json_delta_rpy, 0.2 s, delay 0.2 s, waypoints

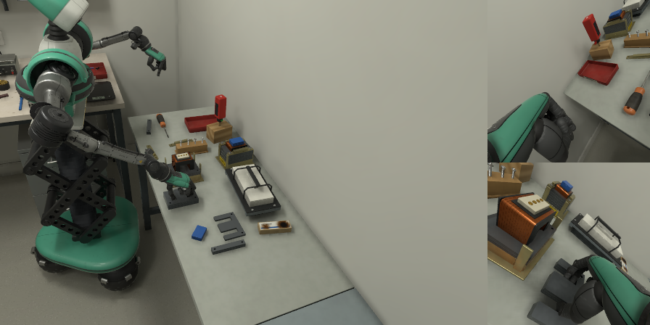R 417 -443 27, 3 1 -100, 99 15 4, 41, tips 15 19 125, 24 75 125, 6 74 125, -10 40 66, -21 39 59. L 409 323 195, 0 1 -100, -95 30 0, 0, tips 21 -44 81, 18 -47 124, 6 -44 75, -10 -40 66, -22 -39 59. Base. Camera 287 -1535 1005, 26 76 -59, 96 -27 8

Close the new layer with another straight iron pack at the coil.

{"right": {"position": {"x": 0.0, "y": -0.5, "z": 0.1}, "rotation": {"roll": -0.3, "pitch": 0.0, "yaw": 0.1}, "grip": 0.23, "thumb": {"thumb_x": 1.0, "thumb_y": 10.6, "thumb_z": -1.8}, "index": {"index_x": -0.3, "index_y": -4.1, "index_z": -0.2}, "middle": {"middle_x": 0.0, "middle_y": -3.7, "middle_z": -0.6}, "ring": {"ring_x": 0.0, "ring_y": 0.0, "ring_z": -0.9}, "little": {"little_x": 0.3, "little_y": 0.0, "little_z": -0.1}}, "left": {"position": {"x": -0.1, "y": -0.5, "z": 0.6}, "rotation": {"roll": -0.8, "pitch": 0.0, "yaw": -0.3}, "thumb": {"thumb_x": 0.0, "thumb_y": -0.1, "thumb_z": 0.1}, "index": {"index_x": -1.0, "index_y": -2.4, "index_z": 1.2}, "middle": {"middle_x": 0.0, "middle_y": 0.0, "middle_z": -0.1}, "ring": {"ring_x": 0.0, "ring_y": 0.0, "ring_z": 0.8}, "little": {"little_x": 0.1, "little_y": 0.0, "little_z": -0.1}}, "base": {"forward": 0.1, "left": 0.0, "turn_left": 0.0}}
